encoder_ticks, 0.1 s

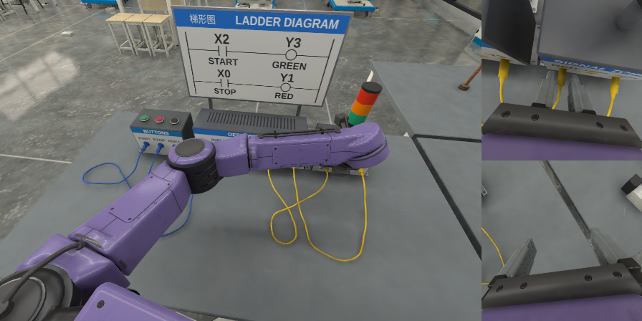R joints 151 113 54 135 33 118 -5, 410 -422 954, 49 -9 -87, -17 -98 0, 94. L joints 83 -2 99 70 14 111 43, 596 -80 873, 49 10 -86, 19 -98 0, 26. Torso joints 638. Base. Head 20 48. Camera 124 26 1352, 63 22 -75, 33 -94 0
3762,3331,2666,3586,2426,3385,1987,94,2992,2021,3173,2840,2208,3314,2543,26,638,0,0,2048,2270,2599

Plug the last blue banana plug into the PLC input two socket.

3763,3330,2666,3587,2426,3385,1988,94,3010,2085,3179,2949,2227,3341,2520,26,638,0,0,2048,2270,2598
